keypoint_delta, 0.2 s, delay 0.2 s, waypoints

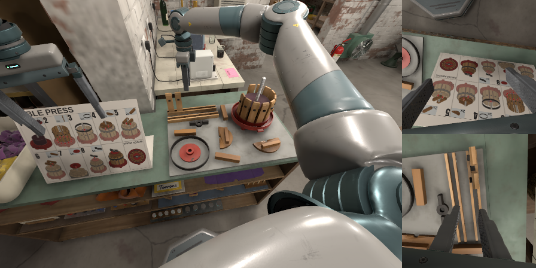R -67 411 654, 0 100 -1, 9 1 100, 33. L -332 275 276, 0 100 0, -90 0 -44, 128. Base. Camera 609, 0 76 64, 100 0 0

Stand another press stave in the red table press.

R455509507510500501487499501 L500500500501500500501500500 B500500500
